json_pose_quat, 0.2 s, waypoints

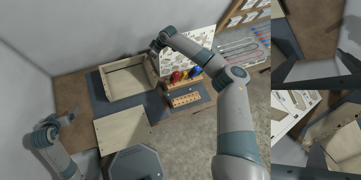R 765 -329 1042, 22 22 -95, -70 71 0, 0. L 570 257 1039, 58 0 -82, 0 100 0, 128. Base. Camera 301 -80 1810, 33 -11 -94, -32 -95 0
{"right": {"position": [0.765, -0.329, 1.042], "rotation": [0.145, -0.377, 0.913, 0.058], "gripper": 0.000}, "left": {"position": [0.570, 0.257, 1.039], "rotation": [0.302, -0.001, 0.953, -0.002], "gripper": 0.128}, "base": [0.000, 0.000, 0.000]}

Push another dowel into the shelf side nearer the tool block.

{"right": {"position": [0.766, -0.327, 1.021], "rotation": [0.137, -0.377, 0.914, 0.055]}, "left": {"position": [0.571, 0.256, 1.038], "rotation": [0.300, -0.001, 0.954, -0.002]}}
